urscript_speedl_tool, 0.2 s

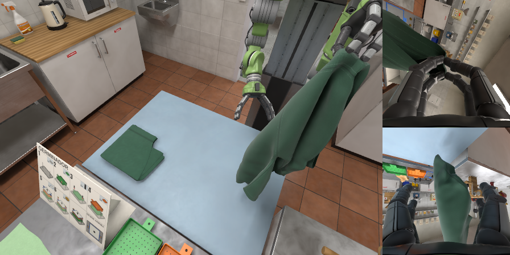R 273 605 559, -1 57 -82, 100 0 -1, 126, tips 18 -74 147, 18 74 147, -18 74 147, -18 -74 147. L 329 198 354, -49 29 -82, 13 -91 -39, 0, tips 17 1 142, 18 -9 147, -18 -8 147, -18 4 143. Base. Camera 1764, 0 77 64, 100 -1 0

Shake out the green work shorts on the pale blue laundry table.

speedl(in_tool([0.000, 0.000, 0.000, 0.00, 0.00, 0.00]), a=5) # right
rq_move(0) # right
set_thumb([0.000, 0.000, 0.000]) # right
set_index([0.000, 0.000, 0.000]) # right
set_middle([0.000, 0.000, 0.000]) # right
set_ring([0.000, 0.000, 0.000]) # right
speedl(in_tool([-0.028, 0.013, -0.013, 0.08, 0.03, -0.46]), a=5) # left
rq_move(255) # left
set_thumb([0.000, 0.000, 0.000]) # left
set_index([0.000, 0.000, 0.000]) # left
set_middle([0.000, 0.000, 0.000]) # left
set_ring([0.000, 0.000, 0.000]) # left
set_base([0.000, 0.000, 0.00])
